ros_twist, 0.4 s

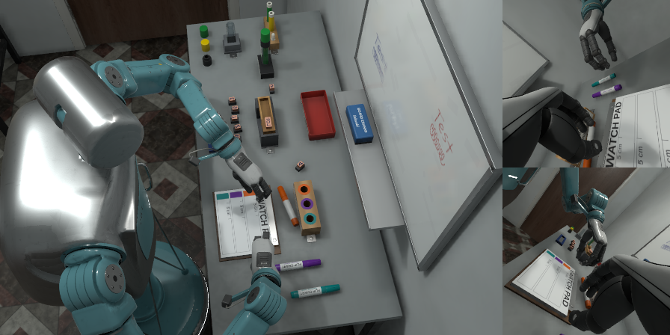R 422 -122 109, 5 32 -95, 16 93 32, 34, tips 15 23 124, 21 71 125, 4 71 125. L 428 60 97, 17 -14 -98, -65 73 -22, 24, tips 15 -27 124, 21 -66 125, 4 -66 125. Base. Camera 375 -581 1326, 4 51 -86, 99 -12 -3

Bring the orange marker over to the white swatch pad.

right_twist: {linear: {x: 0.000, y: 0.000, z: 0.000}, angular: {x: 0.00, y: 0.00, z: 0.00}}
right_gripper: {position: 0.034}
right_thumb: {thumb_x: 0.000, thumb_y: 0.000, thumb_z: 0.000}
right_index: {index_x: 0.000, index_y: 0.000, index_z: 0.000}
right_middle: {middle_x: 0.000, middle_y: 0.000, middle_z: 0.000}
left_twist: {linear: {x: 0.049, y: 0.022, z: -0.009}, angular: {x: 0.02, y: -0.04, z: 0.72}}
left_gripper: {position: 0.024}
left_thumb: {thumb_x: 0.000, thumb_y: 0.000, thumb_z: 0.000}
left_index: {index_x: 0.000, index_y: 0.000, index_z: 0.000}
left_middle: {middle_x: 0.000, middle_y: 0.000, middle_z: 0.000}
cmd_vel: {linear: {x: 0.000, y: 0.000}, angular: {z: 0.000}}
